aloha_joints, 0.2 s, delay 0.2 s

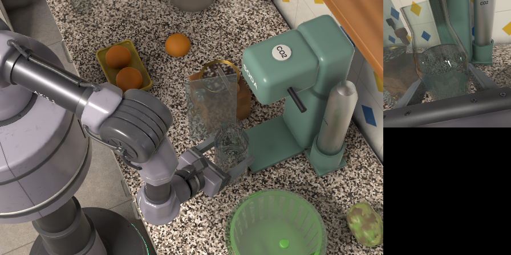R joints 53 88 97 -50 -82 -162, 468 -191 133, 86 35 -38, 38 -93 0, 82. Torso joints 481. Camera 145 -816 1479, 17 47 -87, 91 -41 -5
[0.923, 1.529, 1.700, -0.864, -1.430, -2.824, 0.74, 0.481]

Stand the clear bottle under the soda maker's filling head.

[0.858, 1.536, 1.631, -0.871, -1.419, -2.761, 0.70, 0.482]
